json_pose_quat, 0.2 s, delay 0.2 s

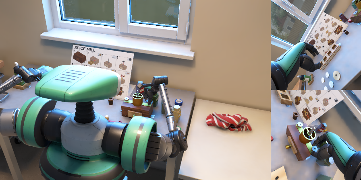R 604 -81 113, 0 3 -100, 82 57 1, 17, tips 14 30 125, 24 60 126, 5 62 125, -10 43 56, -22 42 51. L 428 409 250, 41 19 -89, -89 30 -34, 33, tips 16 -23 124, 24 -70 125, 6 -71 125, -10 -40 66, -21 -39 60. Base. Camera -641 -399 1064, 79 25 -57, 30 -95 0
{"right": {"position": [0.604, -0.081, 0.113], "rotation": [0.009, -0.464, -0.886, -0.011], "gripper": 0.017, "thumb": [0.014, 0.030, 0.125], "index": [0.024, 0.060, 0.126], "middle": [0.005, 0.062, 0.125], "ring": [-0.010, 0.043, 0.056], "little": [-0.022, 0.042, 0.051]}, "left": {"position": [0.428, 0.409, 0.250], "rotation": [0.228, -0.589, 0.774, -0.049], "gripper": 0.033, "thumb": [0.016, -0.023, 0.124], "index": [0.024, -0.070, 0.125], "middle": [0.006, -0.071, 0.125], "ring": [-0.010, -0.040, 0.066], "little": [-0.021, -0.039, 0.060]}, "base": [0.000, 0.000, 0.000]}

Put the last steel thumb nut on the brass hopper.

{"right": {"position": [0.604, -0.081, 0.108], "gripper": 0.001, "thumb": [0.016, 0.048, 0.119], "index": [0.022, 0.050, 0.123], "middle": [0.005, 0.054, 0.122], "ring": [-0.010, 0.043, 0.055], "little": [-0.021, 0.042, 0.051]}, "left": {"thumb": [0.016, -0.022, 0.124], "index": [0.024, -0.071, 0.125], "ring": [-0.010, -0.041, 0.066], "little": [-0.022, -0.039, 0.059]}}
